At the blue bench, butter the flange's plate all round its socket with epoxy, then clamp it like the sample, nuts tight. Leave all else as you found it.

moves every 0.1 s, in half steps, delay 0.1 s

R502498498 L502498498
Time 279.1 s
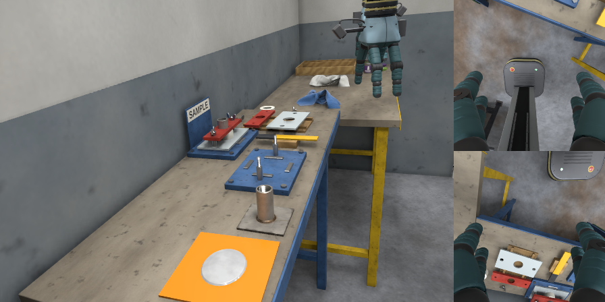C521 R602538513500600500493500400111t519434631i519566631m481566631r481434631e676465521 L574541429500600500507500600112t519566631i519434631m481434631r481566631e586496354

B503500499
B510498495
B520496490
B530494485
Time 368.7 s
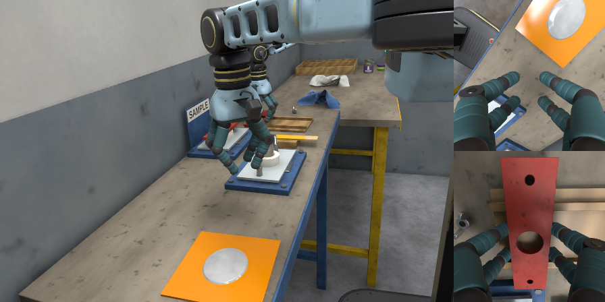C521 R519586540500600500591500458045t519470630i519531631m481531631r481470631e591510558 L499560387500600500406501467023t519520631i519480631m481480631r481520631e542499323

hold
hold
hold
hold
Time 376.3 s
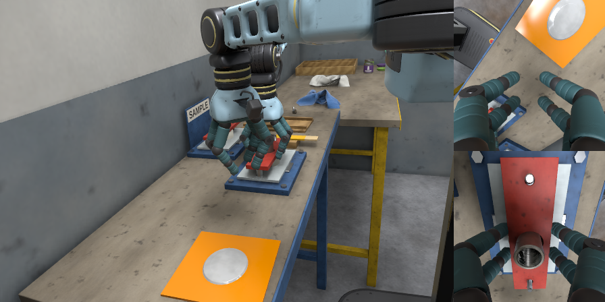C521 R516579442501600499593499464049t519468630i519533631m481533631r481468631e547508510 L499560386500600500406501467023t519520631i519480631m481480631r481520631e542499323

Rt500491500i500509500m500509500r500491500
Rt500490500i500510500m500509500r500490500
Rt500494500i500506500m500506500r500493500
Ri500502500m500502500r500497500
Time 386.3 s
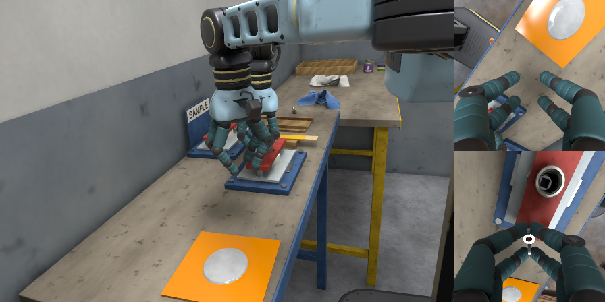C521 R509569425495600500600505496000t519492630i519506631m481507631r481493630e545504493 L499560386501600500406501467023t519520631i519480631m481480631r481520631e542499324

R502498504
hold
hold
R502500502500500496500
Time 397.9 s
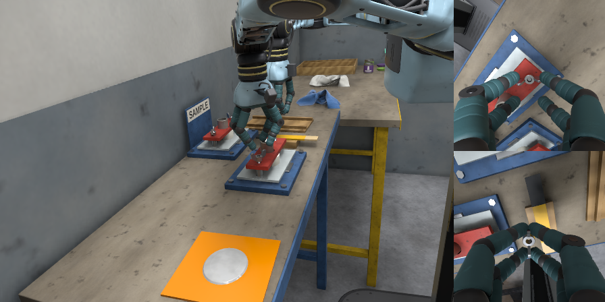C521 R527564475500600501554499584000t519492630i519506631m481507630r481493630e565506541 L509565425500600500406500467023t519520631i519480631m481480631r481520631e521489352

R473518393498468500500
R480524419498476502500
R488522449498484502500
hold
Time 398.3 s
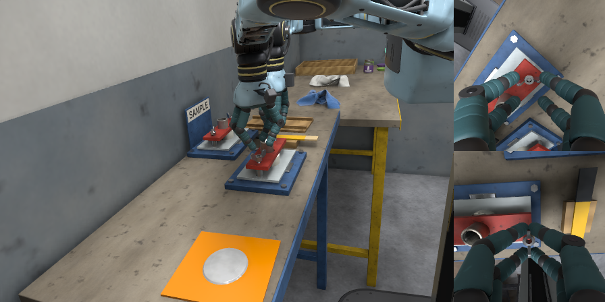C521 R523567461501600501540499592000t519492630i519506631m481507630r481493630e556507530 L509565425501600500406501467023t519520631i519480631m481480631r481520631e521489352

R500506492
hold
hold
hold
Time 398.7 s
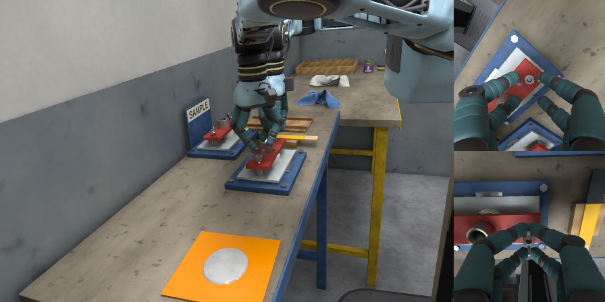C521 R522569459500600500538500592000t519492630i519506631m481507630r481493630e554508528 L509565425500600500406501467023t519520631i519480631m481480631r481520631e521489352

hold
hold
R504498502
hold
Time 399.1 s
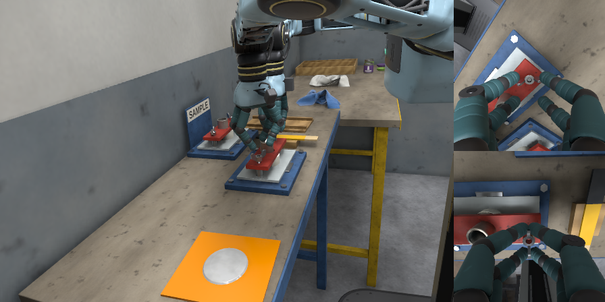C521 R522569459500600500538500592000t519492630i519506631m481507630r481493630e555508528 L509565425501600500406501467023t519520631i519480631m481480631r481520631e521489352

hold
R502500502
hold
hold
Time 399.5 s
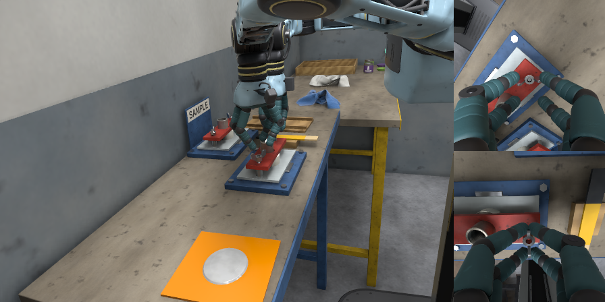C521 R522569459500600500538500592000t519492630i519506631m481507630r481493630e555508528 L509565425501600500406501467023t519520631i519480631m481480631r481520631e521489352

R502504502
R502508502500500502500
R502514502
R502516502
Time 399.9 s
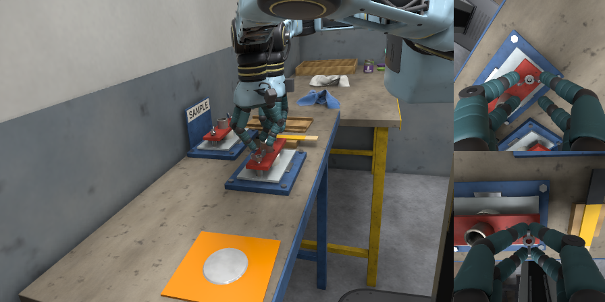C521 R522570459499600500538500592000t519492630i519506631m481507630r481493630e555509528 L509565425501600500406501467023t519520631i519480631m481480631r481520631e521489352

R502518502
R502518500500506500500
R502512500498540500500
R502506500498576500500
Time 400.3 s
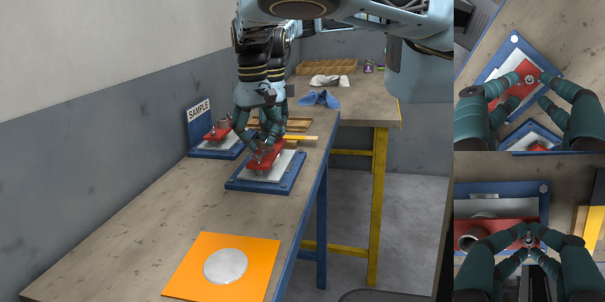C521 R522573459500600500544500590000t519492630i519506631m481507630r481493630e555511528 L509565425501600500406501467023t519520631i519480631m481480631r481520631e521489352

R502502502498604500500
R502502502500614500500
R504502502500618500500e500500500
R504502502500612500500
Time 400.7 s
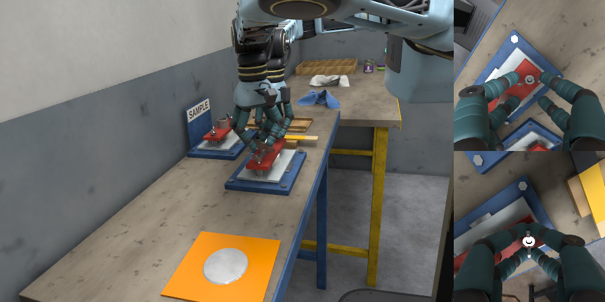C521 R522573459500600500589500546000t519492630i519506631m481507630r481493630e555511528 L509565425500600500406501467023t519520631i519480631m481480631r481520631e521489352

R502502502500580500500
Rt500513494m500478487r500522487
hold
R502502502
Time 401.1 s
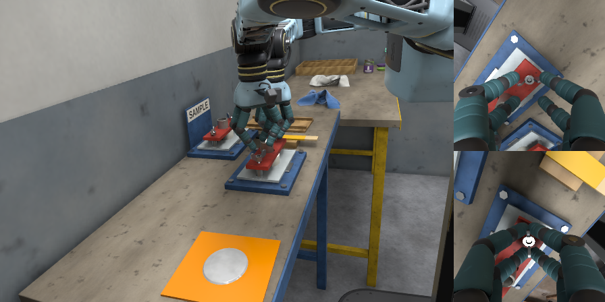C521 R523573459500600500599500514000t519492630i519506631m481507630r481493630e555511528 L509565425500600500406501467023t519520631i519480631m481480631r481520631e521489352

hold
Rt500510496i500483491m500483491r500516491
Rt500504498i500494497m500494497r500506497
Rt500499500i500501500m500501500r500499500
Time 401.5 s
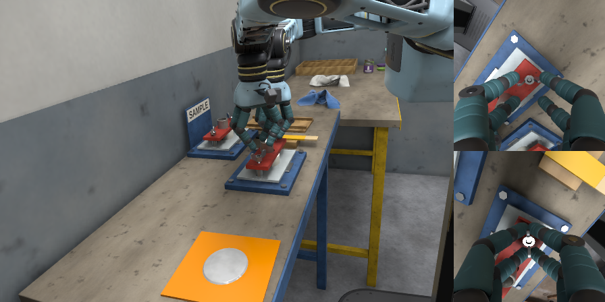C521 R523573459500600500599500513000t519491630i519506631m481507630r481492630e555511528 L509565425500600500406501467023t519520631i519480631m481480631r481520631e521489352

Rt500497500i500503500m500503500r500497500
Rt500495500i500505500m500505500r500495500
hold
Rt500498500i500505500m500504500
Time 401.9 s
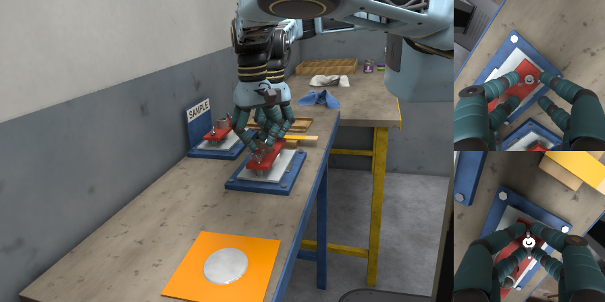C521 R522574459500600500599500513007t519487631i519510631m481511631r481488630e555511528 L509565425501600500406501467023t519520631i519480631m481480631r481520631e521489352

Rt500499500i500504500r500498500
Rm500502500
R502494500i500502500r500498501
R502486500 Lt500495500i500504500m500505500r500495500
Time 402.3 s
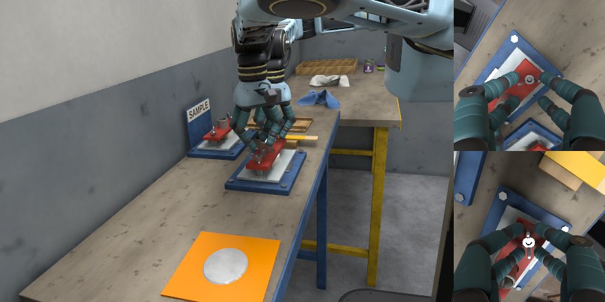C521 R523574459500600500599500513012t519486631i519514631m481514631r481486630e555511528 L509565425501600500406501467023t519520631i519480631m481480631r481520631e521489352

R502470498500490500500t500499501 L502500502
R502460498500474500500t500504500i500495500m500496500r500505500 L502502504498500502500i500504500m500505500
R502466498500448500500t500504500 L502506504t500495500i500504500m500505500r500495500
R502482500500424500500t500505500i500495500 L502510502i500504500m500505500r500495500
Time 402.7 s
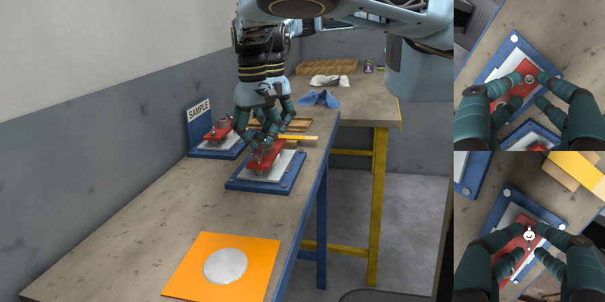C521 R522568459500600500596500526007t519488631i519512631m481512631r481488631e555509528 L509565425500600500406500467014t519515631i519484631m481485631r481515631e521489353

R502494500500406500500t500504500i500495500m500496500r500505500 L502512502t500495500i500504500m500505500r500495500
R502500500500400500500t500504500i500495500m500496500r500505500 L502512502t500495500i500504500m500505500r500495500
R502500500500394500500t500505500i500495500m500496500r500505500 L502514500t500495500i500504500m500505500r500495500
R502500502500388500500t500504500m500496500r500504500 L502516500t500495500i500504500m500505500r500495500
